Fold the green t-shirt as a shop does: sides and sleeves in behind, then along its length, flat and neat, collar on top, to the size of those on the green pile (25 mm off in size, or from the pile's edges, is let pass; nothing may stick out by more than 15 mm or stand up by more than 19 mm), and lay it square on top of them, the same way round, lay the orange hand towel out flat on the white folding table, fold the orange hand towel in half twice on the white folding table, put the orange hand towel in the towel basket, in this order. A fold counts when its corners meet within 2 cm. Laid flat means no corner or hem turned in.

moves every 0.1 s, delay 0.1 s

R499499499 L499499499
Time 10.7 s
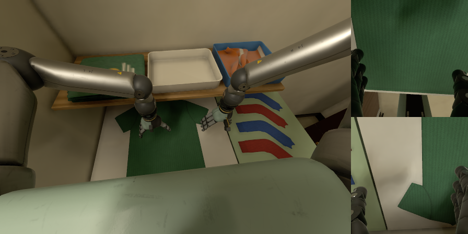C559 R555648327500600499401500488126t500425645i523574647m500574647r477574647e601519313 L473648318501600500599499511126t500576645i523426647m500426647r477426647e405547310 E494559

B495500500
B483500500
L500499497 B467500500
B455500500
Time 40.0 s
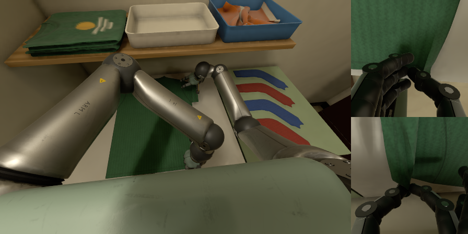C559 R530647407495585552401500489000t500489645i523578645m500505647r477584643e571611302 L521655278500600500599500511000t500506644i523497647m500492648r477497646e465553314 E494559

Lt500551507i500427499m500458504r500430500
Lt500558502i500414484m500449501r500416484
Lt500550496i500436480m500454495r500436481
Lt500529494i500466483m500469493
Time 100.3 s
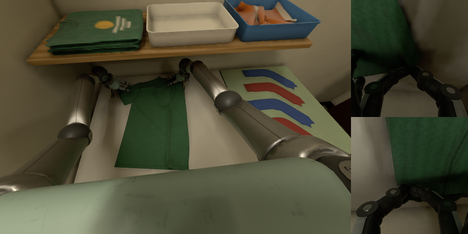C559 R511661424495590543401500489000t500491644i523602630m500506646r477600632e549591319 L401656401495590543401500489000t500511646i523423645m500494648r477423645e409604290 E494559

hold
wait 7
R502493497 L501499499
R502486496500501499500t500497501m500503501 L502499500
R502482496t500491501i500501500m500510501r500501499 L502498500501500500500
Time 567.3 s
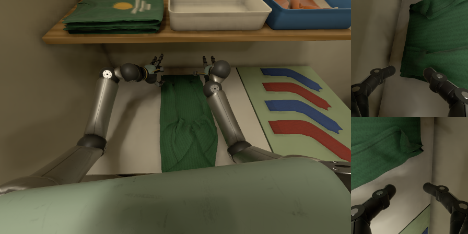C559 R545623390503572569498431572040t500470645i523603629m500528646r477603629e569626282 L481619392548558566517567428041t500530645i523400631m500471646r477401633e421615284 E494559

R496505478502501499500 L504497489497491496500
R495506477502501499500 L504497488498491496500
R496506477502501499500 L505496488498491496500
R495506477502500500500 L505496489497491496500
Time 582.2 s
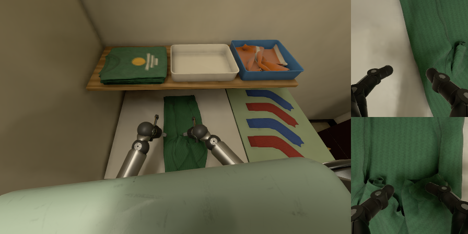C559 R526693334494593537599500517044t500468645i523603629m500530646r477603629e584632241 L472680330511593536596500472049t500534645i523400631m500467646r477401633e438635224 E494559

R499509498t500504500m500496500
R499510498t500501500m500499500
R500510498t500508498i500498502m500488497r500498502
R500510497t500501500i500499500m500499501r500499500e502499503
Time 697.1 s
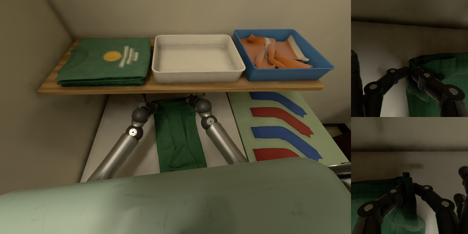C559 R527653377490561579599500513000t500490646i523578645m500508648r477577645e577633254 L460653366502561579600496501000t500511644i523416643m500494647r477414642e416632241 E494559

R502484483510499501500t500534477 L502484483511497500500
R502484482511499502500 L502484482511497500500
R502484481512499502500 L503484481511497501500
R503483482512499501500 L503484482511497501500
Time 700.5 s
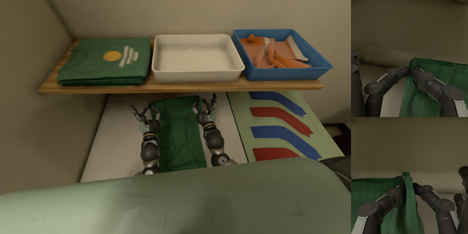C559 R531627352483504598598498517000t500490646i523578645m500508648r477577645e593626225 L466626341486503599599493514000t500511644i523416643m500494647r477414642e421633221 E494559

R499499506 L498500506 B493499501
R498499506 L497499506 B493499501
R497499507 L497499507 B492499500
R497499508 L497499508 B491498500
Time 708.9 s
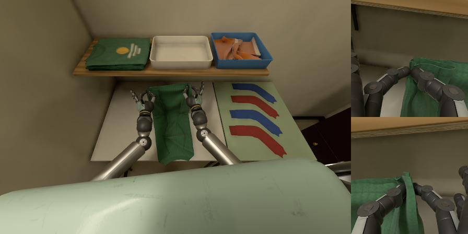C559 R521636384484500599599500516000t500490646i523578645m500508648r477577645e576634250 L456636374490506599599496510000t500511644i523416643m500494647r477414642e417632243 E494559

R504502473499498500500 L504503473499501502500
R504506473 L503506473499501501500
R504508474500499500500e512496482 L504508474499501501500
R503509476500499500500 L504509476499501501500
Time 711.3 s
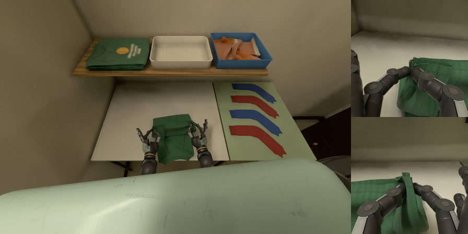C559 R528672339480506598598500520000t500490646i523578645m500508648r477577645e585627219 L463672329494517598600499507000t500511644i523416643m500494647r477414642e416630213 E494559

hold
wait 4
R500499498 L501500498
R500500493 L502501494499501501500
R500501488 L503501488
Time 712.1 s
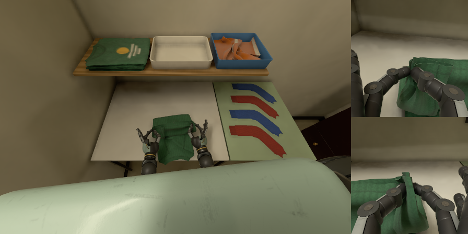C559 R528672337480507598598500520000t500490646i523578645m500508648r477577645e585627218 L463672328494518598600500506000t500511644i523416643m500494647r477414642e416630212 E494559

R500502483 L504501483499501500500
R500502481 L505502482
R500503480500501500500 L505503481499500500500
R500503481 L506503481498500500500e499498492
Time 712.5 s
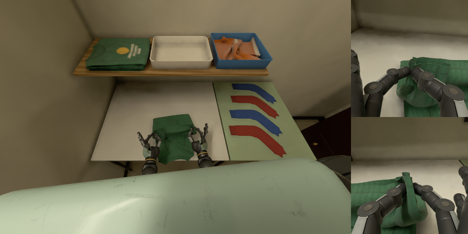C559 R529673331480507598598500520000t500490646i523578645m500508648r477577645e585626214 L465673321495519598600500505000t500511644i523416643m500494647r477414642e416629209 E494559

R499502483 L505502483499501500500
R499502486 L503502487499501500500
R500501491 L502501492
hold
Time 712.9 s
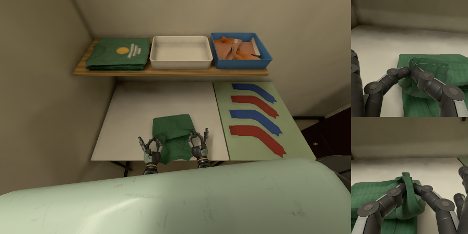C559 R528674324480507598598500520000t500490646i523578645m500508648r477577645e585624210 L467674315496521598600500504000t500511644i523416643m500494647r477414642e415628205 E494559

hold
hold
hold
hold
hold
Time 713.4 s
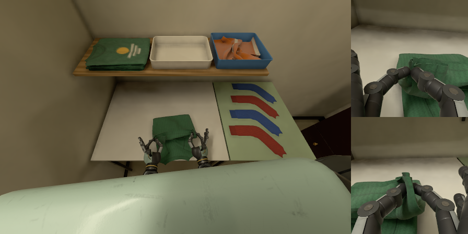C559 R528674324480507598598500520000t500490646i523578645m500508648r477577645e585624209 L467674315496521598600500504000t500511644i523416643m500494647r477414642e416628205 E494559

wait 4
R496494507500499500500 L500494508
R493489516e504504512 L499489516501501501500
R491487520500499500500e503505514 L499487521502501501500
R491487520499498500500 L499488522502501500500
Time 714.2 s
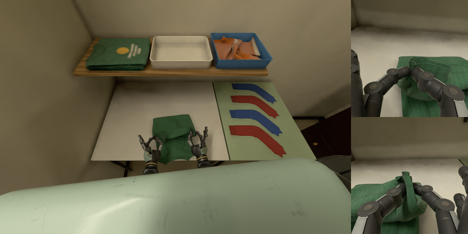C559 R527672328480507598598500520000t500490646i523578645m500508648r477577645e586624212 L467672318496520598600500504000t500511644i523416643m500494647r477414642e415628207 E494559

R491486521 L499486523502501499500
R491485522500498500500 L498484523502501500500
R489484522 L499484523502501500500
R489482524500498500500 L499483525502501500500
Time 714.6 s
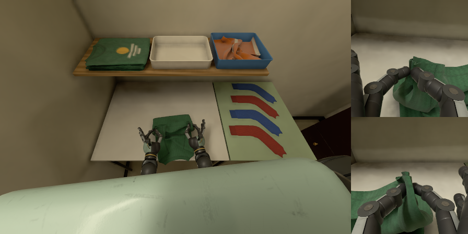C559 R522665338477507597597500523000t500490646i523578645m500508648r477577645e585627219 L466665329498517598600500502000t500511644i523416643m500494647r477414642e414630214 E494559

R489481524500498500500 L500482526502501500500
R490481525500498499500 L499480527502501500500e498502520
R489479526 L499479527503500500500e498502521
R489479525501499500500 L498480526
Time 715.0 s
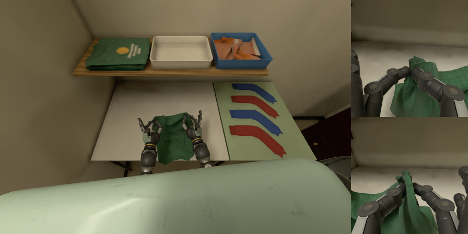C559 R517657349475508596597499526000t500490646i523578645m500508648r477577645e583630227 L466657341499514599600500501000t500511644i523416643m500494647r477414642e414631222 E494559

R489479524501499501500 L498480526502500500500
R490479524501499501500 L498479525
R491479523501499500500 L498479524502500500500
R491479522501499500500e496503522 L498479524502500500500
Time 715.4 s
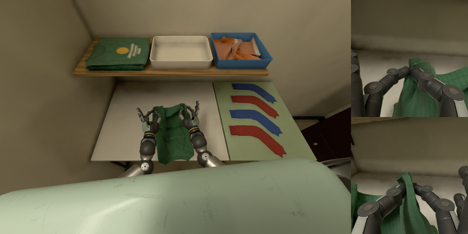C559 R513650359474506596596500526000t500490646i523578645m500508648r477577645e580632233 L465650351499512599600500501000t500511644i523416643m500494647r477414642e414632227 E494559

R492480521501499500500 L499480522
R492481520 L499481521502500500500
R492482518500499500500 L499482519
R492482517501499501500 L498483518e499499518
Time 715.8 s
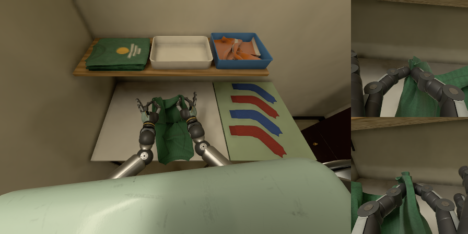C559 R509641369472505596596500528000t500490646i523578645m500508648r477577645e577634243 L465640363499509600600500501000t500511644i523416643m500494647r477414642e415632236 E494559

R493483516501499501500 L499483517501500500500
R494484515 L499484515502500500500
R497490509 L500490509
hold
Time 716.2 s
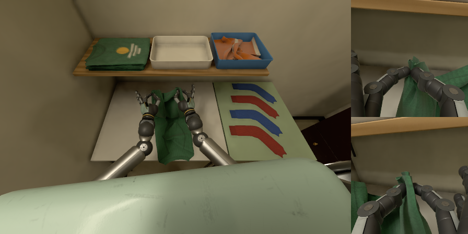C559 R506634376472504596596500528000t500490646i523578645m500508648r477577645e575634248 L464634369498507600600500502000t500511644i523416643m500494647r477414642e416632241 E494559

R500498498
hold
hold
hold
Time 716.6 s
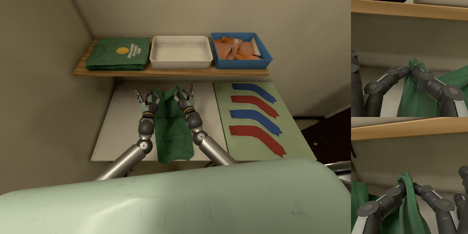C559 R506633377471504596596500529000t500490646i523578645m500508648r477577645e574634249 L464633370498507600600500502000t500511644i523416643m500494647r477414642e416632242 E494559

hold
hold
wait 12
R502503491 L501502490
R503507482501499500500 L502506482499501501500
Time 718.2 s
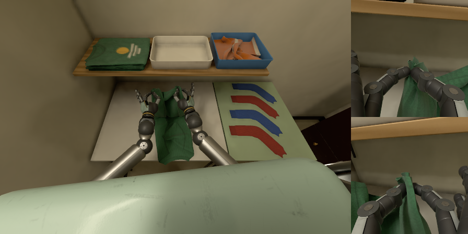C559 R506634377471504596596500529000t500490646i523578645m500508648r477577645e574634249 L464633370498507600600500502000t500511644i523416643m500494647r477414642e416631242 E494559

R504508478 L503509478
R505509478501500500500 L503509478499500500500
R505512479 L503511479
R504514479500501500500e506498485 L503514479499500500500e498500487
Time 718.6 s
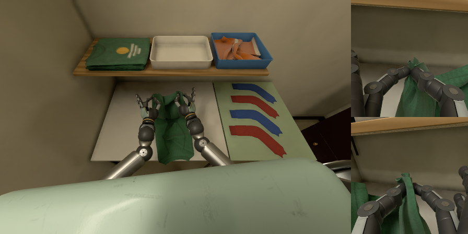C559 R508638368471503596596500529000t500490646i523578645m500508648r477577645e578633240 L465638361499509600600501501000t500511644i523416643m500494647r477414642e415632234 E494559

R504515478 L503515478498500500500e498499487
R504517477499501500500 L502516477498499500500e500500485
R505519476 L503518476498499500500
R505519476 L503519476
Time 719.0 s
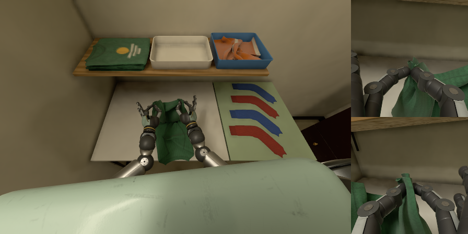C559 R510645358472504596596500528000t500490646i523578645m500508648r477577645e580632233 L466645352498512599600501502000t500511644i523416643m500494647r477414642e415632227 E494559

R505520477499501499500 L504520476498500500500
R505521479 L503520478
R504521481 L502520480499499500500
R504520482500501500500 L502521482498499500500
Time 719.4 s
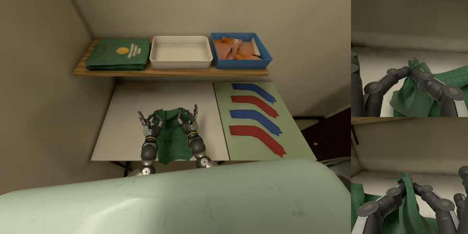C559 R512653350473506596596500527000t500490646i523578645m500508648r477577645e581631227 L468653344498514599600501502000t500511644i523416643m500494647r477414642e415632222 E494559

R503520483 L503520483
R503519485499500500500 L502519484499500500500e501499494
R503519486499500500500 L502519486498500500500
R503517488 L501517488
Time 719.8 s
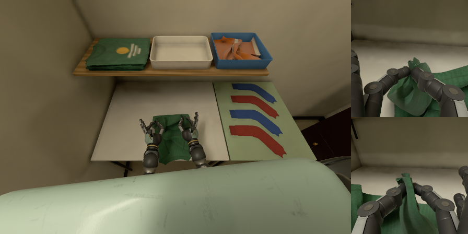C559 R513662343474506596596500526000t500490646i523578645m500508648r477577645e581630223 L469662336498516599600501502000t500511644i523416643m500494647r477414642e417631218 E494559

R501511492 L501511492
hold
hold
hold
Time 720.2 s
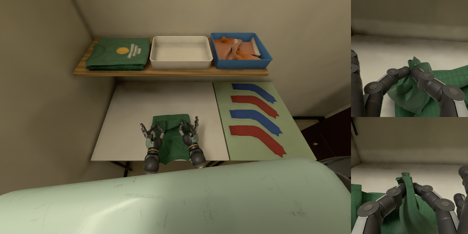C559 R514667340474506596597500526000t500490646i523578645m500508648r477577645e580630221 L469667333497517598600501502000t500511644i523416643m500494646r477414642e417631216 E494559

hold
hold
hold
hold
hold
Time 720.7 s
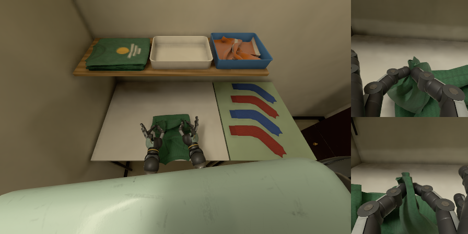C559 R514667340474507596597500526000t500490646i523578645m500508648r477577645e580630221 L469667333497517598600501502000t500511644i523416643m500494646r477414642e417631216 E494559

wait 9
R502491504500501500500 L498491503
R504482509 L496482508501499499500
R505478512501501500500e507500507 L495478511
R504479513501501500500 L496480511501499500500
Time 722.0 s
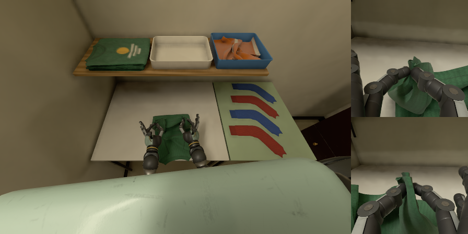C559 R515661344475506597597500525000t500490646i523578645m500508648r477577645e581630223 L468661337497517599600500503000t500511644i523416643m500494646r477414642e416631217 E494559

R505479514501501500500 L495480512502499500500
R505479515501501500500 L495479513502499500500
R505480515501501500500 L495480514502499500500
R505480517501502500500 L495480516502499499500e497501513
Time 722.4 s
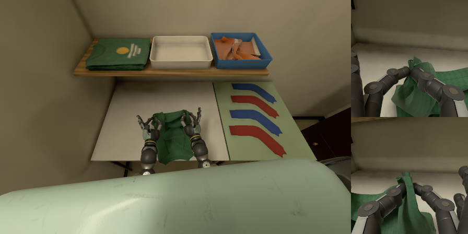C559 R517653350477505597597500523000t500490646i523578645m500508648r477577645e583630226 L465652342495514599600500505000t500511644i523416643m500494646r477414642e415631220 E494559

R505480519 L494481517502499499500e497501515
R504480520501501501500 L493480518
R505481521501501501500 L493481520501499500500
R506482522501502500500 L494482521502498500500
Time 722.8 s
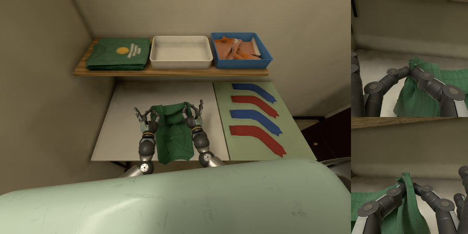C559 R519645358479504598598500521000t500490646i523578645m500508648r477577645e582631230 L463645349494512599600499506000t500511644i523416643m500494646r477414642e414632225 E494559

R506483523501502500500 L494484522
R505484524501502500500 L493485522502499499500
R505485526502501500500e497502523 L492486524502499499500
R504487527502501500500e497502525 L492486526502499499500
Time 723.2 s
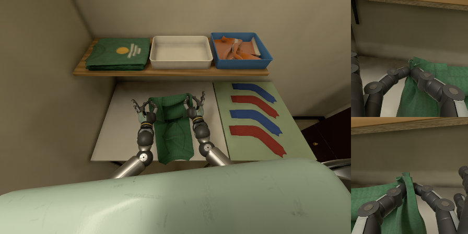C559 R521638369482502598598500518000t500490646i523578645m500508648r477577645e580632237 L460639359492510599600498508000t500511644i523416643m500494646r477414642e415632231 E494559

R504489529e494502525 L491488527502498499500
R502492529501501501500e491502525 L492492527
R499499527e491501525 L494500526502499499500
R497507525500501500500e489500523 L494508525502500499500
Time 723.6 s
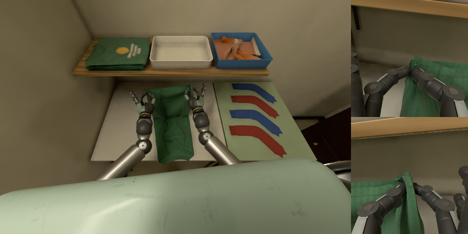C559 R523635382483500599599500517000t500490646i523578645m500508648r477577645e578633247 L456635372490507599599496510000t500511644i523416643m500494646r477414642e416632240 E494559

R497514523 L495514523502500499500
R496518522 L496518522502500499500
R496518520 L497519519e508499517
R497516518499500499500 L497516518501500499500e507498518
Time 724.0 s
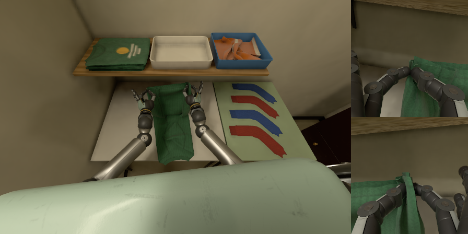C559 R521643393484500599599500516000t500490646i523578645m500508648r477577645e572633258 L454643383490504599599494510000t500511644i523416643m500494646r477414642e420631249 E494559

R497515517 L497516517500499499500
R497515516499501499500 L497515517
R497515515 L498515516
R497514515499500499500 L497515515499499499500
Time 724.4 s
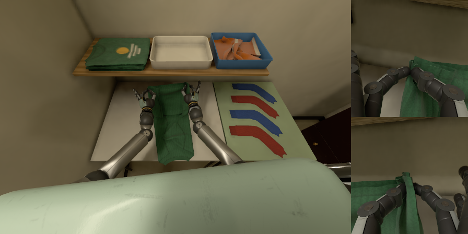C559 R520649400485502599599499515000t500490646i523578645m500508648r477577645e568633263 L453649390489504599599494511000t500511644i523416643m500494646r477414642e423631254 E494559

R497515514498500499500 L498515514
R498514512 L498514512
R499508507 L499508506
hold
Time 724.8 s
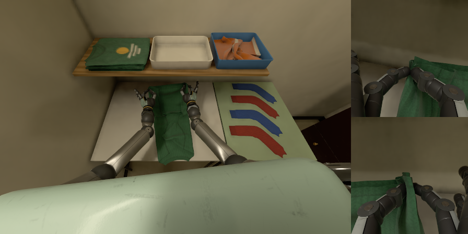C559 R519656406485504599599498515000t500490646i523578645m500508648r477577645e563632269 L452656396489505599599493512000t500511644i523416643m500494646r477414642e428630259 E494559

hold
hold
L500499499
hold
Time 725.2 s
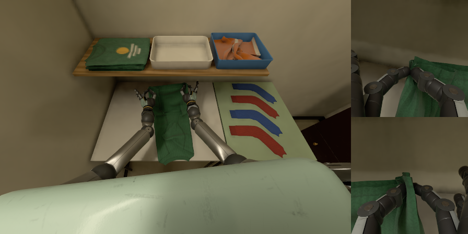C559 R519656407485504599599498515000t500490646i523578645m500508648r477577645e563632270 L452656396489505599599493512000t500511644i523416643m500494646r477414642e429630260 E494559

hold
hold
hold
hold
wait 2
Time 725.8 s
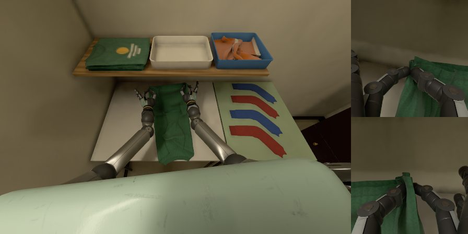C559 R519656407485504599599498515000t500490646i523578645m500508648r477577645e563632270 L453656396489505599599493512000t500511644i523416643m500494646r477414642e429630260 E494559

R500498499
Re501505503 Le496504502
Re503510502 L500498499e494509502
Re503513501 Le494513500
Re503515501 Le495515500
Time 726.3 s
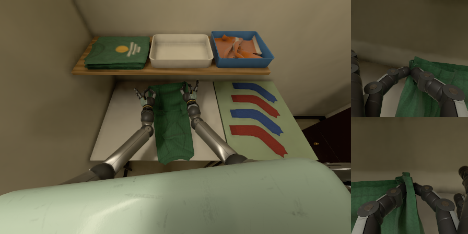C559 R519652407485504599599498515000t500490646i523578645m500508648r477577645e564632270 L453652396489505599599493512000t500511644i523416643m500494646r477414642e427630260 E494559

R500498499e504517501 Le495517500
Re504519502 L500498499e495518500
Re503519502 Le495519501
Re503519502 Le495519501
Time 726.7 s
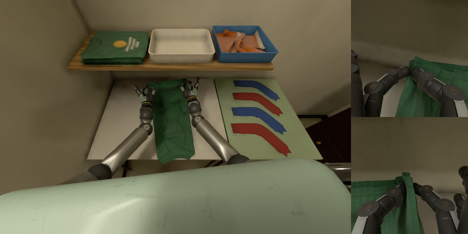C559 R518644407485504599599498515000t500490646i523578645m500508648r477577645e566631269 L453644396489506599599493512000t500511644i523416643m500494646r477414642e424629259 E494559

Re503518502 Le495517502
Re502516503 L500499499e496515502
R500499499e501514503 Le498513502
R500499499e500511503 Le499511502
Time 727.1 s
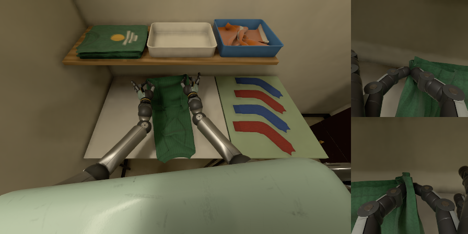C559 R518637407485504599599498515000t500490646i523578645m500508648r477577645e567631269 L453637396489506599599493512000t500511644i523416643m500494646r477414642e423628259 E494559

Re500507503 L500499499
R500499499
hold
hold
hold
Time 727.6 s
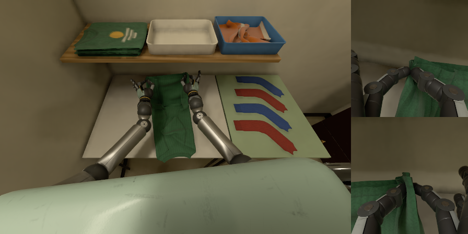C559 R518634407485504599599498515000t500490646i523578645m500508648r477577645e568631270 L452635396489505599599493512000t500511644i523416643m500494646r477414642e422629259 E494559

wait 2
R501499497 L500499497 B501500500
R501499496 L501499496 B503500500
R501499495 L501499495 B504501500
R501500495 L501500495 B505501500
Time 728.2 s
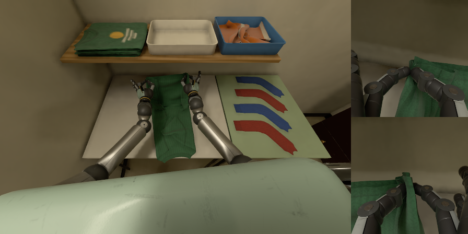C559 R519634406485504599599498515000t500490646i523578645m500508648r477577645e568631269 L453635395489505599599493512000t500511644i523416643m500494646r477414642e422629259 E494559

R502500493 L501500493 B506501500
R502499491 L502499491 B508501500
R503499491 L503499491 B509502500
R503499490 L503499490 B509502500
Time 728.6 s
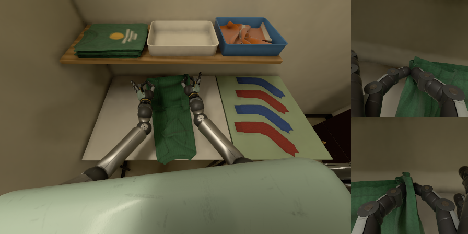C559 R519634403485504599599498515000t500490646i523578645m500508648r477577645e569632266 L453635393489505599599493512000t500511644i523416643m500494646r477414642e422630257 E494559

R503500489 L502500489 B510502500
R503499488 L502499488 B511501500
R503498488 L504498488 B512502500
R504500487 L504499487 B512502500
